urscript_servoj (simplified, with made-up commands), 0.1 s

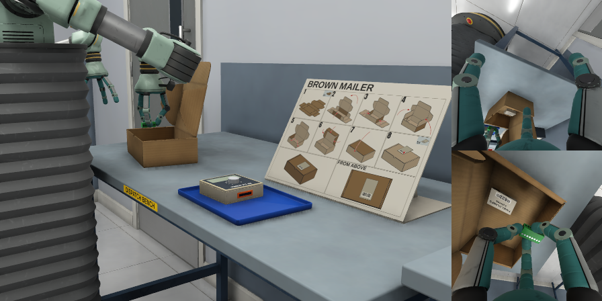R joints 61 20 -76 113 112 -129 -35, 402 -44 927, 0 0 -100, -98 22 0, 18, tips 0 -16 146, 15 9 147, -15 8 147. L joints 22 63 -19 118 116 -122 -46, 387 381 959, 6 -13 -99, 55 83 -8, 142, tips 0 82 147, 71 -41 147, -72 -41 146. Torso joints 456. Base. Camera -212 -1356 1125, 55 81 -20, 83 -56 0
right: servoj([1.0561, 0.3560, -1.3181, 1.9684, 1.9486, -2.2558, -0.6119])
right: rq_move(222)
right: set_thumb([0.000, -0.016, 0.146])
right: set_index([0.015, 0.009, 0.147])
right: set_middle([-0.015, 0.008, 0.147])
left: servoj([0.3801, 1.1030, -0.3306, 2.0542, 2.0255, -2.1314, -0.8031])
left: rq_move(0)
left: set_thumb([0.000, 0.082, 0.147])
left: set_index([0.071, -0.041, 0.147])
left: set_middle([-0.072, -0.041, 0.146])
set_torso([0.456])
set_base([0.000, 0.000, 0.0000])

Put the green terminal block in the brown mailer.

right: servoj([0.9414, 0.3582, -1.2871, 1.9097, 1.8100, -2.2278, -0.7223])
right: rq_move(249)
right: set_thumb([0.000, -0.008, 0.142])
right: set_index([-0.002, 0.003, 0.139])
right: set_middle([0.001, 0.003, 0.138])
left: servoj([0.3807, 1.1032, -0.3312, 2.0553, 2.0257, -2.1316, -0.8022])
left: set_thumb([0.000, 0.082, 0.146])
left: set_middle([-0.071, -0.041, 0.147])
set_base([0.000, 0.000, 0.0004])
